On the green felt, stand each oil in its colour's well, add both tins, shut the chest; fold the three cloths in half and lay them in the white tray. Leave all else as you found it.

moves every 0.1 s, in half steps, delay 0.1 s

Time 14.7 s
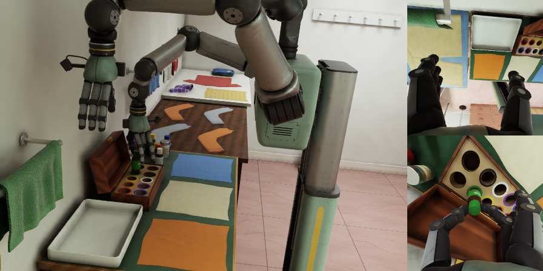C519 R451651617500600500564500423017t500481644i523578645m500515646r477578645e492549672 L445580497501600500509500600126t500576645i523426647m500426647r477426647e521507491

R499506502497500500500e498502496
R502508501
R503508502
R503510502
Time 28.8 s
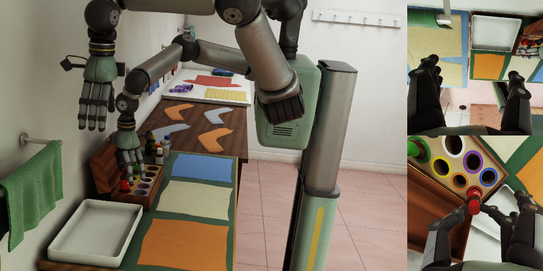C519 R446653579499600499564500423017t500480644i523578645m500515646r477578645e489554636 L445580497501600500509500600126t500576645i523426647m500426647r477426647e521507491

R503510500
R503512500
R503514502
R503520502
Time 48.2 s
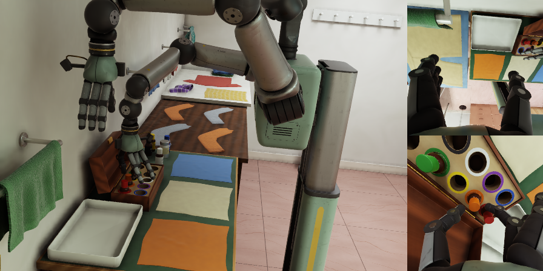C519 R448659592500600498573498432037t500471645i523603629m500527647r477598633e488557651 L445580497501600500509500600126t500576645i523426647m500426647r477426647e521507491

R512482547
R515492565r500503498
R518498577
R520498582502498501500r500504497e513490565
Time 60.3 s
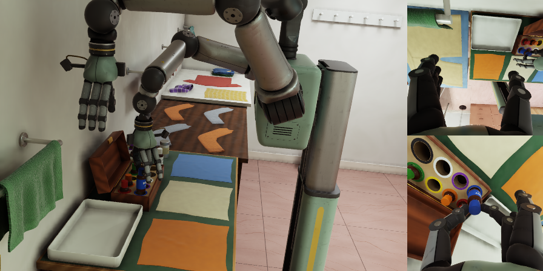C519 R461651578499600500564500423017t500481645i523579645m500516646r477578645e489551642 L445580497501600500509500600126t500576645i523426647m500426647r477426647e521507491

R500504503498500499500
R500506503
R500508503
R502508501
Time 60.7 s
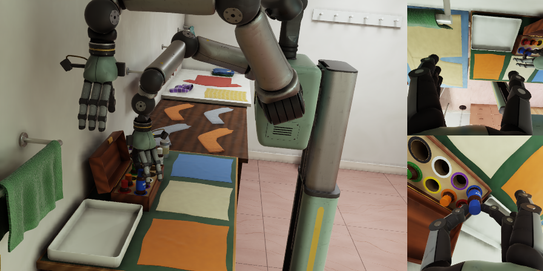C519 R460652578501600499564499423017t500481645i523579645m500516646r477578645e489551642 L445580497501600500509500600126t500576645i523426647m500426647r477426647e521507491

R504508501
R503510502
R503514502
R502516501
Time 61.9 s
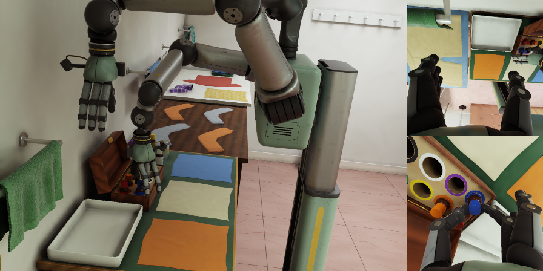C519 R460663578501600499564499423017t500481645i523579645m500516646r477578645e488559640 L445580497501600500509500600126t500576645i523426647m500426647r477426647e521506491

hold
hold
R502498501t500513495m500482493r500499501
hold
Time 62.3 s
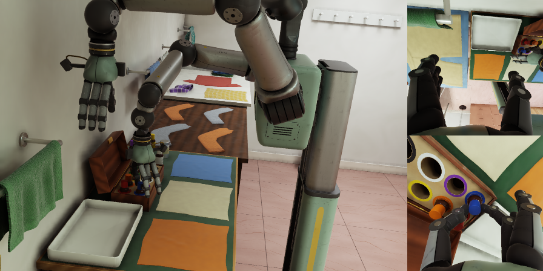C519 R460664578500600499564499423017t500481645i523579645m500516646r477578645e488559640 L445580497501600500509500600126t500576645i523426647m500426647r477426647e521506491

Rt500510496m500487495
Rt500503499m500495499r500500499
Rt500499500m500500499
Rt500499500m500500499r500501499
Rt500499500m500500499
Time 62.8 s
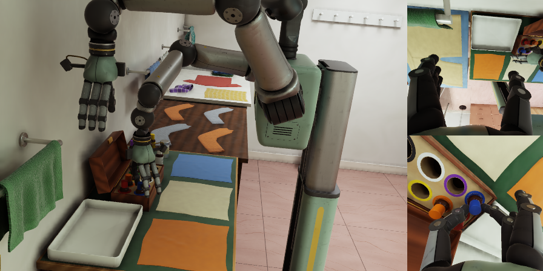C519 R460664578500600499564499423020t500480645i523579645m500518646r477577645e488559640 L445580497501600500509500600126t500576645i523426647m500426647r477426647e521506491

Rt500499500m500501500
Rt500497500m500502500
Rt500492500i500508496m500507500r500508496
Rt500492500i500514492m500508500r500515492
Rt500495500i500514492r500515492
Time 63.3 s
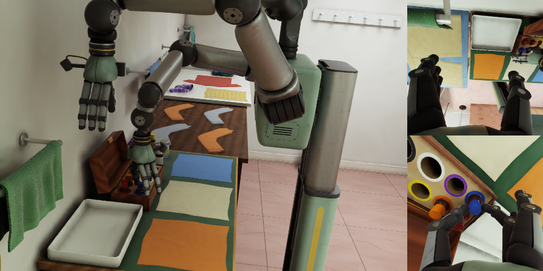C519 R460664578500600499564499423025t500477645i523580644m500520646r477580644e488559640 L445580497501600500509500600126t500576645i523426647m500426647r477426647e521507491

Ri500511492r500515490
Ri500509493r500510492
Ri500507494r500508494
Ri500507494
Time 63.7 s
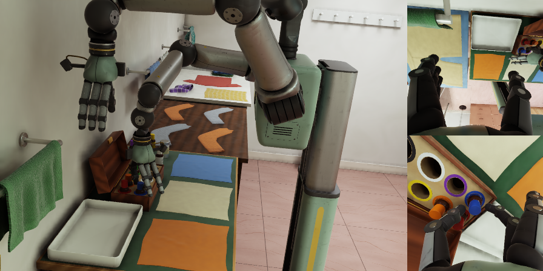C519 R460664578500600499564499423036t500472645i523595635m500527646r477598633e488559640 L445580497501600500509500600126t500576645i523426647m500426647r477426647e521507491

hold
hold
R503492502
R503484502
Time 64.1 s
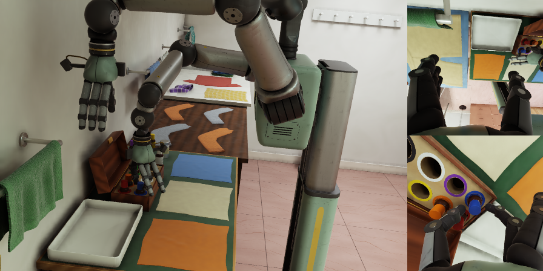C519 R460664578500600499564499423037t500472645i523602630m500527646r477602629e488559640 L445580497501600500509500600126t500576645i523426647m500426647r477426647e521507491

R503472502
R504464505
R503468520500496500500
R501478538500492500500
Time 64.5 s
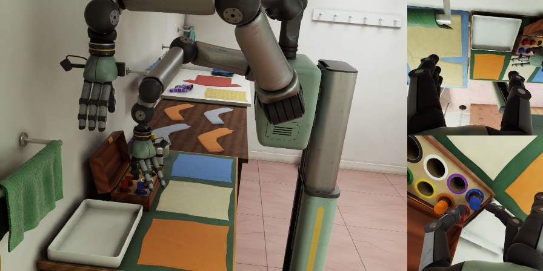C519 R460659578500600499564499423037t500472645i523602629m500527646r477602630e488556641 L445580497501600500509500600126t500576645i523426647m500426647r477426647e521506491

R501490561500488500500e502480550
R500496576500484500500
R501498584500482500500
R500498586500482500500
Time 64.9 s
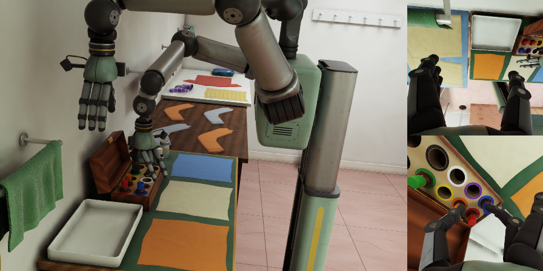C519 R460656593500600499572499430037t500472645i523602629m500527646r477602630e489551656 L445580497501600500509500600126t500576645i523426647m500426647r477426647e521507491

R498498587500482500500
R500498588502480501500
R501498587502480501500e518484559
R500498588500482500500e520484559
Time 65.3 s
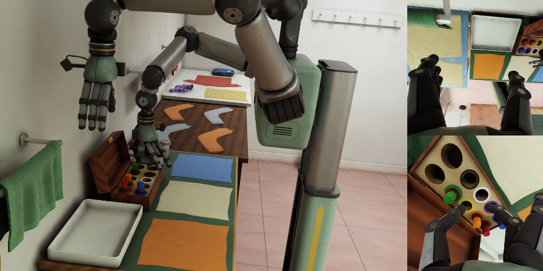C519 R459656612500600499581499442037t500472645i523602629m500527646r477602630e492548672 L445580497501600500509500600126t500576645i523426647m500426647r477426647e521507491

R500500588500482500500e522488560
R500500588500482500500
R498498587500482500500
R498498587502480501500
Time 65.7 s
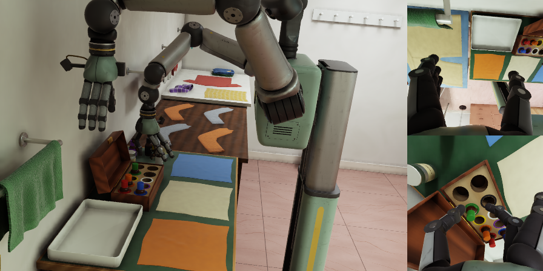C519 R459656629501600499588499452037t500472645i523602629m500527646r477602630e496546682 L445580497501600500509500600126t500576645i523426647m500426647r477426647e521506491

R498498587502480501500e527510556
R500498588502482501500e531518562
R502500590500482500500e532524563
R500498588500482500500e531516552
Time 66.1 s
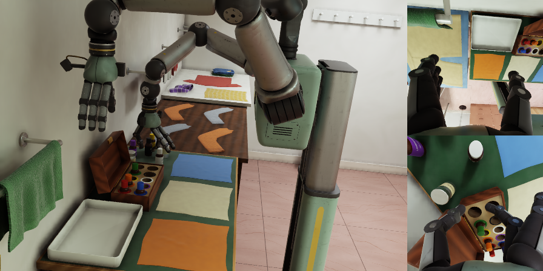C519 R458656648500600500594500466037t500472645i523602629m500527646r477602630e503547696 L445580497501600500509500600126t500576645i523426647m500426647r477426647e521507491

R498498587502482501500e532518547
R498498587502482501500e533520546
R501500587502482501500
R500498588502480501500
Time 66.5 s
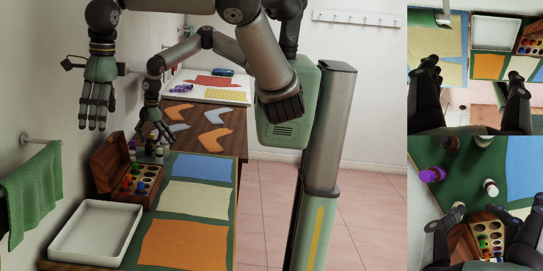C519 R458656667500600499598500480037t500472645i523602629m500527646r477602630e511551708 L445580497501600500509500600126t500576645i523426647m500426647r477426647e521507491

R500498586502482501500e528516532
R500498586502482501500e528522532
R500500588500482500500e524512524
R500498586500482500500e519500515
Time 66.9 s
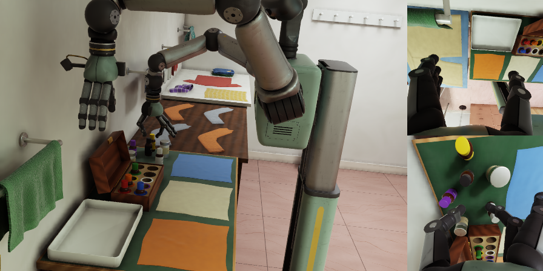C519 R457656686500600500600500494037t500472645i523602629m500527646r477602630e519554716 L445580497501600500509500600126t500576645i523426647m500426647r477426647e521506491

R500498578502482501500
R499498570502484501500e511512511
R501502554502488501500e505522509
R502506540502492501500
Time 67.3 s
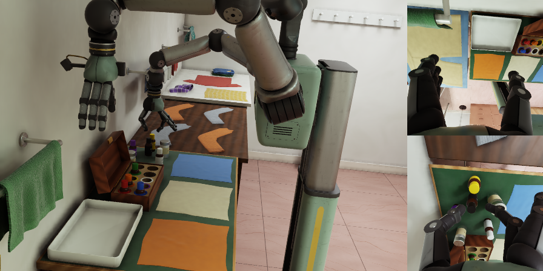C519 R457656706500600499600500509037t500472645i523602629m500527646r477602630e524556721 L445580497501600500509500600126t500576645i523426647m500426647r477426647e521507491

R501510518
R502512504
R501506498
hold
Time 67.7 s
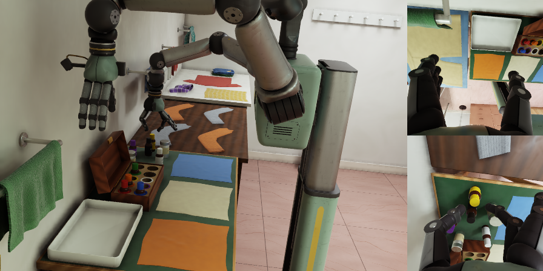C519 R457658709500600500599500511037t500472645i523602629m500527646r477602630e525557721 L445580497501600500509500600126t500576645i523426647m500426647r477426647e521507491

hold
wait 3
R502498497
hold
hold
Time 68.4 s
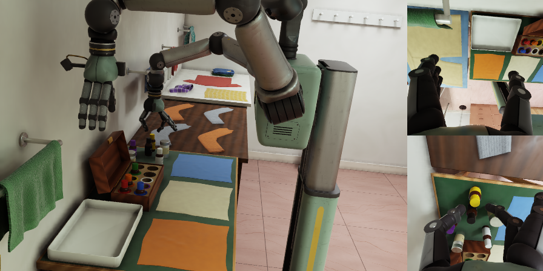C519 R457658709500600500599500511037t500472645i523602629m500527646r477602630e525557721 L445580497501600500509500600126t500576645i523426647m500426647r477426647e521507491

hold
R503502500
R503506500
R503514500
R503520500
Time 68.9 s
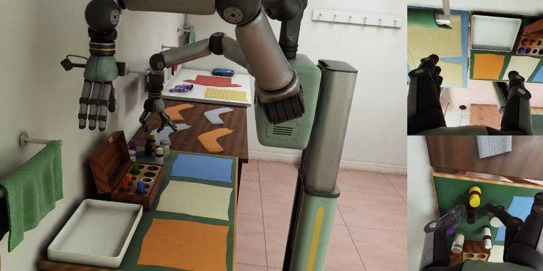C519 R457659709500600500599500511037t500472645i523602629m500527646r477602630e525558721 L445580497501600500509500600126t500576645i523426647m500426647r477426647e521507491

R503524500
R503522500
R503516500e494518498
R503508500e496518499
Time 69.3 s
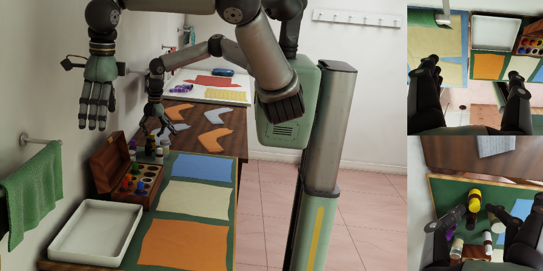C519 R457664709500600500599500511037t500472645i523602629m500527646r477602630e524560721 L445580497501600500509500600126t500576645i523426647m500426647r477426647e521507491

Re497512500
R503500500
hold
hold
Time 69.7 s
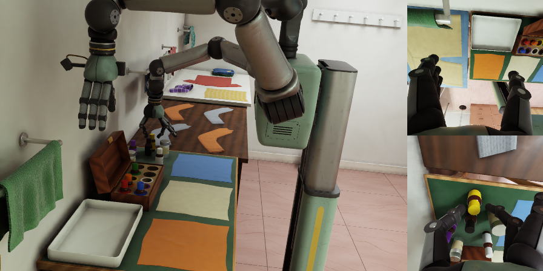C519 R457666709500600500599500511037t500472645i523602629m500527646r477602630e524562722 L445580497501600500509500600126t500576645i523426647m500426647r477426647e521506491

Rt500501500
Rt500505500m500496500
hold
Rt500505500
Rt500505500m500496500
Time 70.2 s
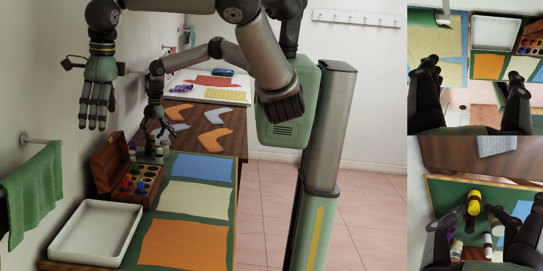C519 R457666709500600500599500511030t500476645i523602629m500524646r477602630e524562722 L445580497501600500509500600126t500576645i523426647m500426647r477426647e521507491

Rt500505500
Rt500505500m500496500
Rt500505500m500496500
Rt500505500
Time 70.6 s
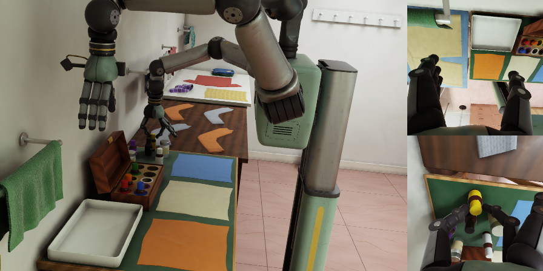C519 R457666709500600500599500511021t500481645i523602629m500520646r477602630e524562722 L445580497501600500509500600126t500576645i523426647m500426647r477426647e521507491

Rt500501500m500500501
Rt500504498i500499501m500493498r500499501
Rt500508496i500495504m500485494r500496503
Rt500512495i500494505m500480492r500493505
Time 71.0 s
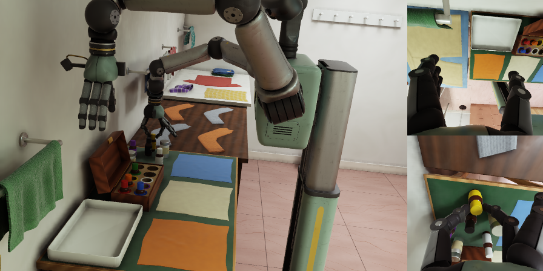C519 R457666709500600500599500511019t500483645i523602630m500519646r477602630e524562722 L445580497501600500509500600126t500576645i523426647m500426647r477426647e521507491

Ri500494505m500482493r500494505
Rt500512496i500494505m500482493r500494505
Ri500493505r500493505
Ri500493505
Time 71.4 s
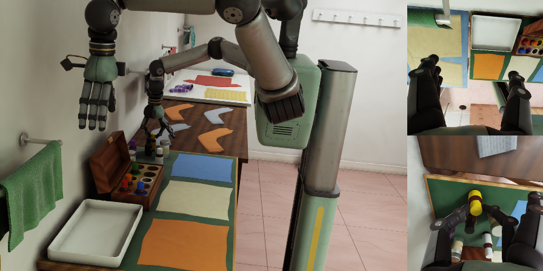C519 R457666709500600500599500511017t500483644i523595636m500518646r477595636e524563722 L445580497501600500509500600126t500576645i523426647m500426647r477426647e521507491

R501496498i500493504r500493504
R501492498i500493504r500493504
R501484498i500493504r500493504
R503472500i500493504r500493504
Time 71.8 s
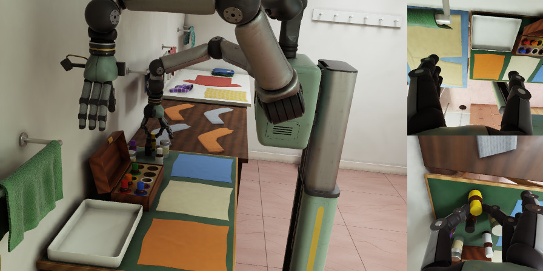C519 R457665709500600500599500511017t500483645i523585642m500518646r477585642e524562722 L445580497501600500509500600126t500576645i523426647m500426647r477426647e521507491

R504462501
R508456499
R515450497i500497501r500498501
R520442497
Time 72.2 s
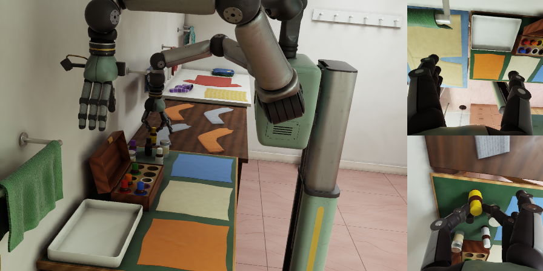C519 R458657709499600500599501511017t500483645i523580644m500518646r477581644e526559722 L445580497501600500509500600126t500576645i523426647m500426647r477426647e521507491

R525438497
R528438494
R525442487e514470501
R512462461501506498500e494464488
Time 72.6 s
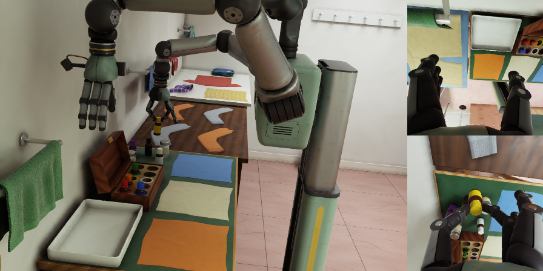C519 R463644708499600500599501511017t500483645i523578645m500518646r477580645e532555725 L445580497501600500509500600126t500576645i523426647m500426647r477426647e521507491

R499482433501512498500e474472478
R491494417498516499500
R487496412498518499500
R488498410500518500500e453484463
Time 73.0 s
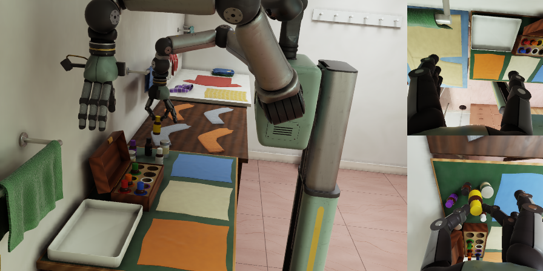C519 R462640693500600500600500501017t500483645i523578645m500518646r477580645e529549722 L445580497501600500509500600126t500576645i523426647m500426647r477426647e521507491

R490498409500516500500e453478459
R491496410498516499500e453482456
R490498411498516499500e453492456
R487498412499518502500e453496453
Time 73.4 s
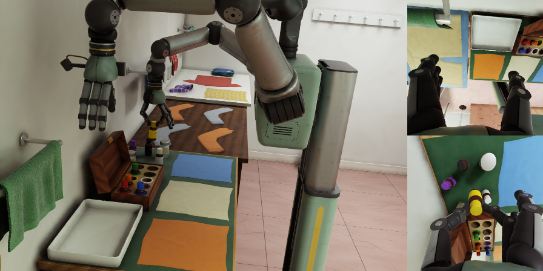C519 R460640674500600500599500488017t500483645i523578645m500518646r477580645e519546714 L445580497501600500509500600126t500576645i523426647m500426647r477426647e521507491

R487498412499518502500
R488498410498516499500
R492498413498516499500e455490440
R490498411500518500500e459482433
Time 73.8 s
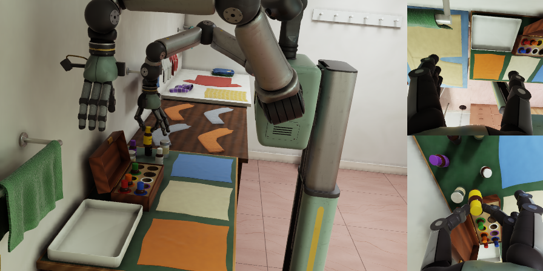C519 R456640654500600500597500475017t500483645i523578645m500518646r477580645e509545703 L445580497501600500509500600126t500576645i523426647m500426647r477426647e521507491

R490498411500518500500e460488431
R490498411499516502500
R489498413499516502500
R489498416498516499500
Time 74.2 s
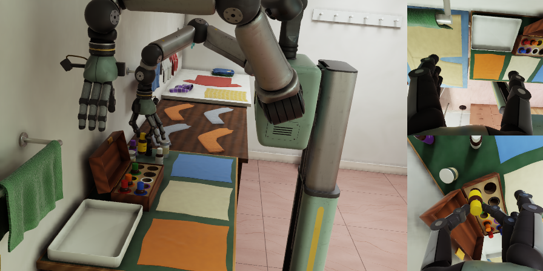C519 R453640631500600501592500461017t500483645i523578645m500518646r477580645e499543685 L445580497501600500509500600126t500576645i523426647m500426647r477426647e521507491

R489498416498516499500
R490498414499516502500
R491498420499516502500e479500426
R493500434500514500500e488488430
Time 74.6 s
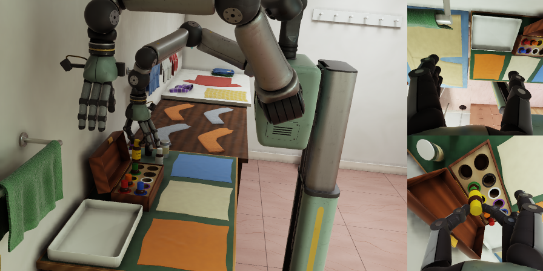C519 R450640613500600500586500450017t500483645i523578645m500518646r477580645e493544669 L445580497501600500509500600126t500576645i523426647m500426647r477426647e521507491

R495504448500510500500e490498441
R497516468499506502500e490512464
R500530487
R501536498
